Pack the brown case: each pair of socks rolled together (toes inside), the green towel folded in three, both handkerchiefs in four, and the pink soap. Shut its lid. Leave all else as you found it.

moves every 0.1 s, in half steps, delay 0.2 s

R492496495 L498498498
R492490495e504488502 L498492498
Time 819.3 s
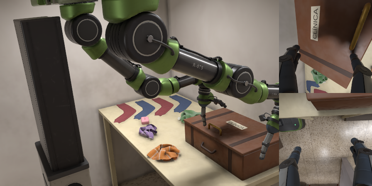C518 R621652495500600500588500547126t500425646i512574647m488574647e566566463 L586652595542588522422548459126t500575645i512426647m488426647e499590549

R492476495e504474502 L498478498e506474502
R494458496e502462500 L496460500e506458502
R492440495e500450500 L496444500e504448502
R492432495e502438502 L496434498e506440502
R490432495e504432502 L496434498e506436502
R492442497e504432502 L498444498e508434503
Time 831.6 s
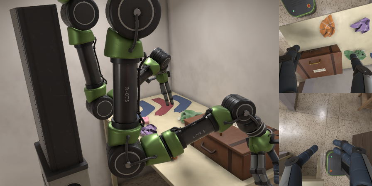C518 R583632421511590458420483443039t500471646i512528647m488528647e480599419 L523617581514599506486495599126t500575645i512426647m488426647e449600523

R460458497524530482500 L483504489
R470468500517522487500 L487502491
hold
hold
hold
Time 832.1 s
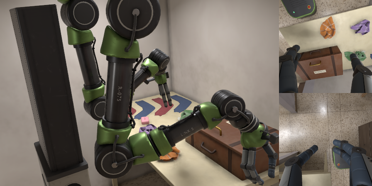C518 R577626421514594469410499456039t500471646i512528647m488528647e471597418 L520618580513599506486495599126t500575645i512426647m488426647e447600521

hold
hold
hold
hold
B500503500
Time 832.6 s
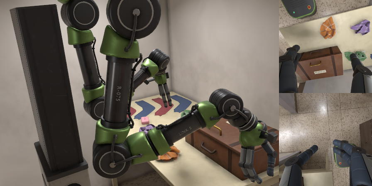C518 R577626421514594469410499457039t500471646i512528647m488528647e471597418 L521618580513599506486495599126t500575645i512426647m488426647e447600521

B500510500
B500517500
B500524500
B500531500
B500538500
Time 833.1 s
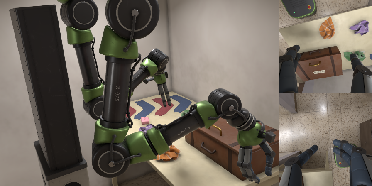C518 R576626424514594469410499457039t500471646i512528647m488528647e469597421 L519618582513599507486495599126t500575645i512426647m488426647e445600525

B500543501
B500548501
B500552500
B500557500
B500561501
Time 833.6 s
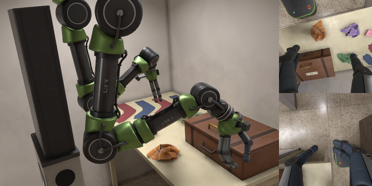C518 R564626445514594469410499456039t500471646i512528647m488528647e457597445 L508618604513599507486495599126t500575645i512426647m488426647e433600548

B500564501
B500566500
B500568500
B500569501
B500569501
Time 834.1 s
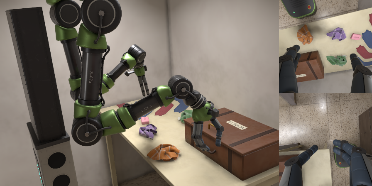C518 R548625476514594469410499456039t500471646i512528647m488528647e441597475 L492618634513599506486495599126t500575645i512426647m488426647e416600579

B500569500
B500568500
B500566501
B500563501
B500559500
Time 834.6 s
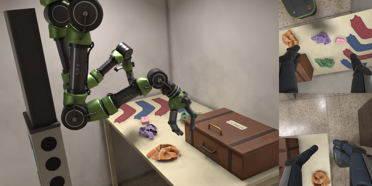C518 R531625509514594469410499456039t500471646i512528647m488528647e424597508 L474618667513599506486496599126t500575645i512426647m488426647e399600611

R498500496 B500555500
B500551501
B500546501
B500541500
B500534500
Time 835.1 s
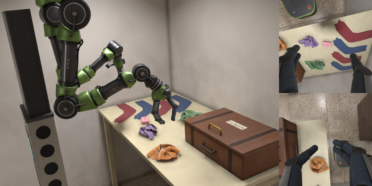C518 R517625536514594469410499456039t500471646i512528647m488528647e410597533 L459618694513599506485496599126t500575645i512426647m488426647e385600637

B500528500
L500498494 B500521500
B500515500
B500507500
hold
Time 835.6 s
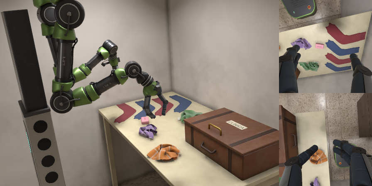C518 R509625550515594469410499456039t500471646i512528647m488528647e403597546 L452618708513599506485496599126t500575645i512426647m488426647e378600649

hold
hold
B506501499
B514501498
B524500498
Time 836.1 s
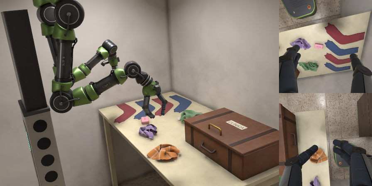C518 R509626550514594469410499456039t500471646i512528647m488528647e404597546 L452618708513599507485495599126t500575645i512426647m488426647e379600650

B533500497
B542500496
B548500495
B553500494
B556500494
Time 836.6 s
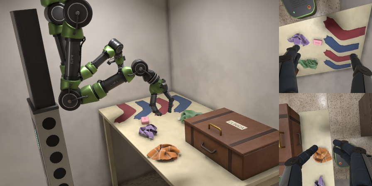C518 R522625556514594469410500457039t500471646i512528647m488528647e420597555 L467618715513599506487495599126t500575645i512426647m488426647e396600658

B558499494
B559499494
B558500493
B555500494
B550500495
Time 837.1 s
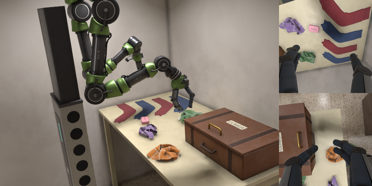C518 R549625568513594468409499459039t500471646i512528647m488528647e446597568 L498618727513599506489495599126t500575645i512426647m488426647e425600673

B545500495
B538500496
B530499497
B520500498
B511500498
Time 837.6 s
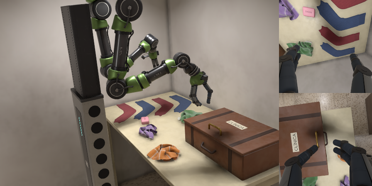C518 R571626576513594468408499461039t500471646i512528647m488528647e466597578 L522619737513599506491496599126t500575645i512426647m488426647e446600682

hold
hold
hold
hold
hold
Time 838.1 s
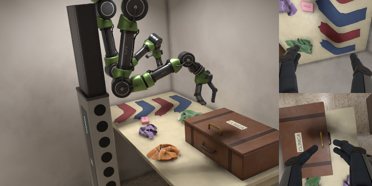C518 R574625577513594468408499461039t500471646i512528647m488528647e468597579 L526618738513599506491495600126t500575645i512426647m488426647e449600683

hold
hold
hold
hold
hold
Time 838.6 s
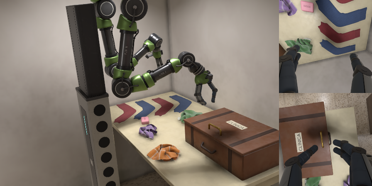C518 R575626577513594468408499461039t500471646i512528647m488528647e469597579 L526618738513599506491495600126t500575645i512426647m488426647e449600684

hold
hold
hold
R498504500 L498504500
R496516500e500516500 L498516500e500518500
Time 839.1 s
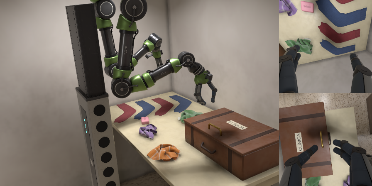C518 R574625577513594468408499461039t500471646i512528647m488528647e469597579 L526618738513599506491495600126t500575645i512426647m488426647e449600683

R496534498e500536500 L496534498e500536500
R496552498e500552500 L496552498e498552500
R498564498e498556500 L498564498e496556498
R500564500e498556500 L498564500e496556498
R500560500e498554500 L498560500e498556500
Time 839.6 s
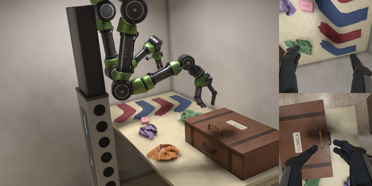C518 R574631577513594468408499461039t500471646i512528647m488528647e468604579 L526624738513599506491495600126t500575645i512426647m488426647e449607683

R498550500e502556500 L498550500e502554500
R498536500e504552500 L498536500e506550502
hold
hold
hold
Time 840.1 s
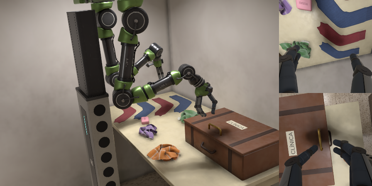C518 R574642577513594468408499461039t500471646i512528647m488528647e468614579 L526635738513599506491495600126t500575645i512426647m488426647e449617683

L498500498
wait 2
R500504498502500500500t500504500i500496500m500496500 L519492484502512496500t500497500i500504500m500504500
R504508496504498498500t500504499i500497499m500497499 L541484467507524491500t500488500i500512500m500512500
R506512495t500513496i500491498m500491498 L558478453509532487500t500488500i500512500m500512500
R508514495504498498500t500504499i500497500m500497500 L563474445509536487500t500489500i500511500m500511500
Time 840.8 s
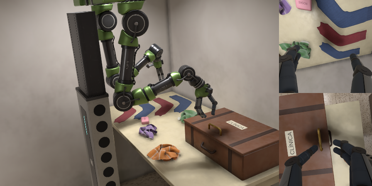C518 R574643577513594469408499461036t500473646i512526647m488526647e469615579 L527635737514599506494495600126t500573646i512429647m488429647e450617683

R506514495504498498500t500509497i500492498m500492498 L563474441507536485500t500489500i500511500m500511500
R508514495506498499500t500495502i500502501m500502501 L561472439507536485500t500489500i500511500m500511500
R508514495506498499500t500495502 L560472435507536485500t500489500i500511500m500511500
R508514495506498499500 L558470433507536485500t500489500i500511500m500511500
R508514495 L556470428507536483500t500489500i500511500m500511500
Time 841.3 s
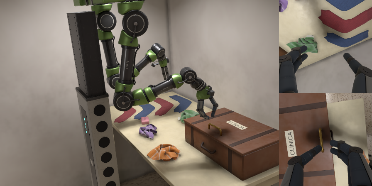C518 R576646576514595472408501460020t500482643i512519645m488519645e469615580 L540631727524597507515489598092t500555646i512446647m488446647e450617683

R508512495506498499500 L552468426507536483500t500489500i500511500m500511500
R508512495 L549468422507536483500t500489500i500511500m500511500
R508512497506498499500 L547466420507536483500t500494499i500505499m500505499
R506514497506498499500 L543466417505534482500i500502500m500502500
R506514497 L541464415505534482500t500494499i500505499m500505499
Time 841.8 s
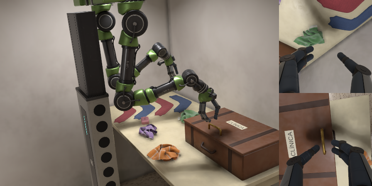C518 R578649576515596476409504459030t500476645i512523647m488523647e470615581 L552625713536593505538480590059t500539646i512463647m488463647e450617682

R504514496 L537464413505534482500t500485497i500512498m500512498
R504514496 L534464410505534482500t500496500i500503500m500503500
R502514496 L530462408504534480500t500504501i500497501m500497501
R502516494 L526460406504534480500i500495501m500495501
R500516496 L522460405504534480500
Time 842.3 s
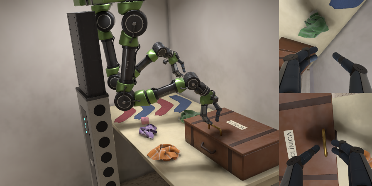C518 R580652575515596478409505458030t500476645i512523647m488523647e471615582 L562617694548588499557469576039t500528644i512471646m488471646e450617681

R500516496 L518460403504534480500
R500514496 L514460403502534480500
R500516496 L510458401502534480500
R500516496 L506456400502534480500
R500516496 L500456400502534480500
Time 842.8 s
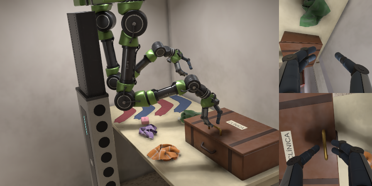C518 R581656574515596478409505458030t500476645i512523647m488523647e471615582 L567609674558581489568459561049t500534645i512467646m488467646e450617681

R500514496 L496456399502532480500
R500514496 L492456399500532480500
R500516496 L486454399500532480500
R500516496 L484456404500530480500
L486466431499522486500
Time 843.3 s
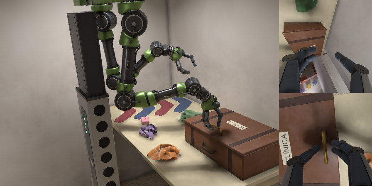C518 R581659573515596478409505458030t500476645i512523647m488523647e471615583 L567600653565572476574448543049t500534645i512467646m488467646e450617680

hold
hold
hold
hold
hold
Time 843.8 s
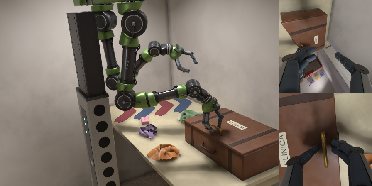C518 R582661573515596478409505458030t500476645i512523647m488523647e471615583 L566595642567568468574443535049t500534645i512467646m488467646e450617680

hold
R498500502
hold
hold
R498498502
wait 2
Rt500505500i500495500m500495500
hold
Rt500505500i500495500m500495500
Rt500505500i500495500m500495500
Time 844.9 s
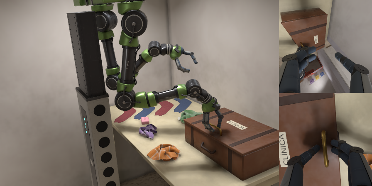C518 R582661573515596478409505458023t500480645i512520647m488520647e471615583 L566595642567567468574443535049t500534645i512467646m488467646e450617680

Rt500505500i500495500m500495500
Rt500505500i500495500m500495500
Rt500505500i500495500m500495500
Rt500505500i500495500m500495500
Rt500505500i500495500m500495500
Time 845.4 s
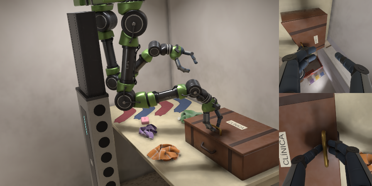C518 R582661573515596478409505458011t500486645i512514647m488514647e471615583 L566595642567567468574443535049t500534645i512467646m488467646e450617680

Rt500505500i500495500m500495500
Rt500500499i500495500m500495500
Rt500502499i500499499m500499499
Rt500510496i500494497m500495497
Rt500518492i500489494m500490495
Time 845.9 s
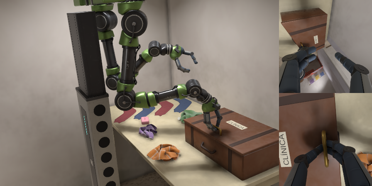C518 R582661573515596478409505458001t500489646i512508647m488507647e471615583 L566595642567567468574443535049t500534645i512467646m488467646e450617680

Rt500521488i500485492m500487493
Rt500519489i500484492m500490495
Rt500517491i500486494m500491496
Ri500488495 L494498500
hold
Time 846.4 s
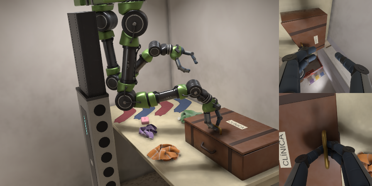C518 R582661573515596478409505458000t500495643i512504644m488501643e471615583 L566595642566568468575443535049t500534645i512467646m488467646e450617680

hold
Rt500517491
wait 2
R496488500
R496478500500500502500
R500466502500500504500
R502460502498498504500
R504452504498498506500
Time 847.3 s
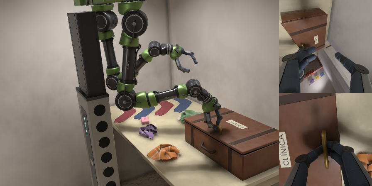C518 R582660573515596478409505458000t500495644i512503645m488501643e472615582 L566595642567568468574443535049t500534645i512467646m488467646e450617680

R506446504498500506500
R509442507498500506500
R511440507498500506500
R513440507496500506500
R513440507496500506500
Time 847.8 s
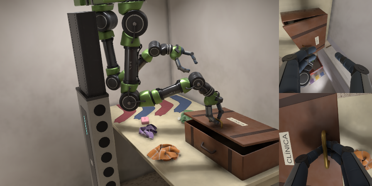C518 R585651574511597477409500458000t500495644i512503645m488501643e479617582 L566595642567568468574443535049t500534645i512467646m488467646e450617680

R515440509496500506500
R517442509498500506500m500491496
R519442512498500506500
R519446512498500506500
R513458509
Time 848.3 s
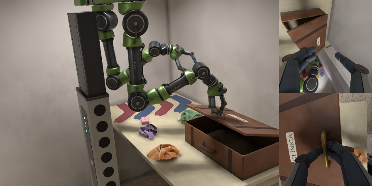C518 R589640576506596475409495458000t500495644i512503645m488500644e490618581 L566595642566568468574443535049t500534645i512467646m488467646e450617680

hold
hold
hold
hold
hold
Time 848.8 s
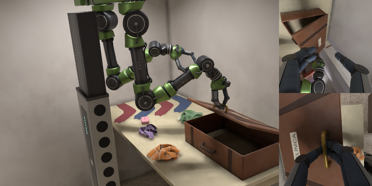C518 R591635578504596474409492458000t500495644i512502645m488500644e495617582 L566595642566568468575443535049t500534645i512467646m488467646e450617680

R508474505498500502500
R519456510498500506500
R531442517495500508500
R537438519495500508500
R541438519495500508500
R540440521497498508500i500489494
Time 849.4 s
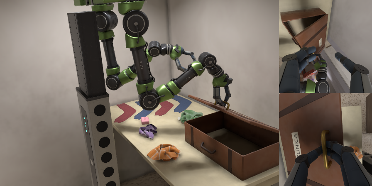C518 R595630579501596472410488459000t500495644i512502645m488500644e505617582 L566595642567568468574443535049t500534645i512467646m488467646e450617680

R542442522498498506500
R544444522498500506500
R544448522496500506500
R542452522496500506500
R539460519498500506500
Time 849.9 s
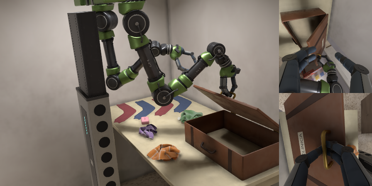C518 R604620584495595470411482459000t500495644i512502644m488500644e522613585 L566595642567568468574443535049t500534645i512467646m488467646e450617680

R535464517498500504500
R531468515498500504500
R529470514
R521476512498500502500
hold
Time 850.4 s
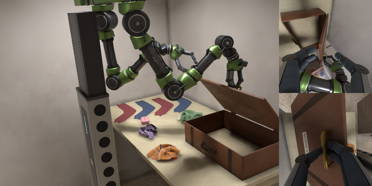C518 R612614587491594468412478459000t500495644i512502644m488500644e531609587 L566595642567568468574443535049t500534645i512467646m488467646e450617680

R502486502
R498484500
hold
hold
hold
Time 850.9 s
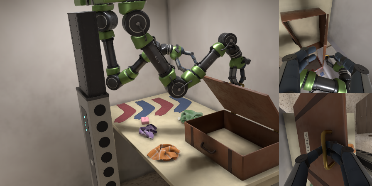C518 R615612589490594467412476459000t500495644i512502644m488500644e536607589 L566595642566568468575443535049t500534645i512467646m488467646e450617680

R496488500 L511516491500500498500t500495500i500505500m500505500
L528534482
L540548475t500495500i500505500m500505500
L546552474500502498500t500499500i500501500m500501500
L546554474t500493498i500506499m500506499
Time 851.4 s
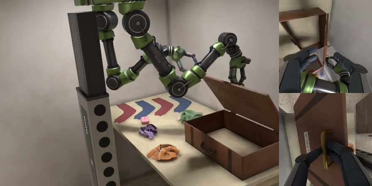C518 R615612589490594467412476459000t500495644i512502644m488500644e536606589 L569598640567567468574443535041t500530645i512471647m488471647e450617679

L544554474500500496500t500498500i500502500m500502500
L542548475t500493499i500505499m500505499
L538544477t500501501i500500501m500500501
L536540479
L534538481
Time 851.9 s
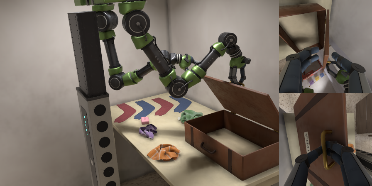C518 R615612589490594467412476459000t500495644i512502644m488500644e536606589 L580610635568566468573441534030t500524645i512476646m488476646e455617677

L523526488
L510514495
hold
hold
hold
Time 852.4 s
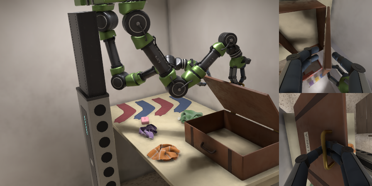C518 R615612589490594467412476459000t500495644i512502644m488500644e536606589 L585615632568566468573441534034t500526645i512475647m488475647e458616676

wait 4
L494496501t500495500i500506500m500506500
hold
Lt500495500i500506500m500506500
Lt500495500i500506500m500506500
Lt500495500i500506500m500506500
L496498500t500495500i500506499m500506499
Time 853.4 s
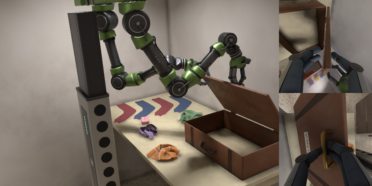C518 R615612589490594467412476459000t500495644i512502644m488500644e536606589 L585615632568566468573441534023t500521645i512481647m488481647e458616676

Lt500499500i500506499m500506499
Lt500501500i500506500m500506500
Li500505500m500505500
Li500502500m500505500
Lt500495499i500502499m500502499
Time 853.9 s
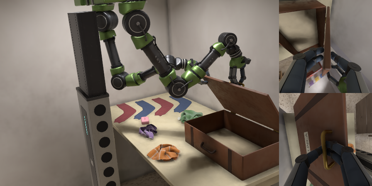C518 R615612589490594467412476459000t500495644i512502644m488500644e536607589 L585615632568566468573441534012t500519646i512489647m488489647e459616676

Lt500489496i500505497m500504497
Lt500485494i500508496m500508496
Li500509496m500509496
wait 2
R496498500t500509496i500495498m500496498
R496500500t500501500i500499500m500499500
R496500500t500499500i500501500m500501500
Rt500494500i500507500m500508501
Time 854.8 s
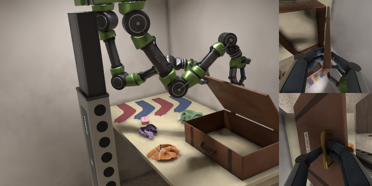C518 R615612589490594467412476459000t500494644i512502645m488500644e536607589 L585615632568566468573441534009t500516645i512490646m488490646e459616676

Rt500486500i500515501m500515501
Rt500487501i500516502m500516502
Rt500490501m500513502
Ri500506501m500512502
Rm500512502 Lt500489496i500511496m500511496
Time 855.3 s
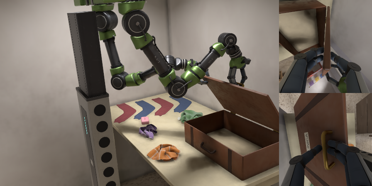C518 R615612588490594467412476459018t500480645i512518646m488513645e535607589 L585616632568566468573441534009t500515645i512489646m488489646e459616676

Ri500502500m500512502
Rm500511502
Rm500511502
R496480506m500511502
R499446518m500512502
R494414520505500492500
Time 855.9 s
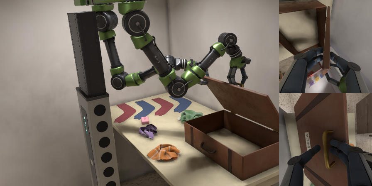C518 R615612589490594467412476459024t500478645i512521647m488518646e536606589 L585616632568566468574442534009t500515645i512489647m488489647e459616676

R481398510510498479500m500504501
R461412489514498471500m500495499
R443444467512500473500m500493499
R432474452510500477500m500494499
R426490446510500481500
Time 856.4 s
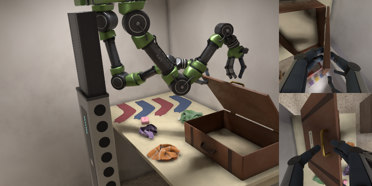C518 R613598590499596471410486458029t500478645i512521647m488527647e539605589 L585615632568566468573441534009t500515645i512489647m488490647e459616676

R426496444510500481500
R426498444507500483500
R430510444505500486500
R436530445
R443548443500500500500
